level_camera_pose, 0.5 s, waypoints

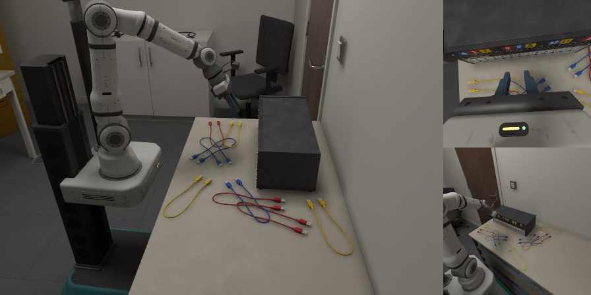R 49 557 1246, 52 85 -6, -13 1 -99, 30. Base. Camera 745, -1 51 86, 100 1 0
R512639562552585494487501401030 B500500500

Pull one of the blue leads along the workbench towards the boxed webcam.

R507673582501600501486501401030
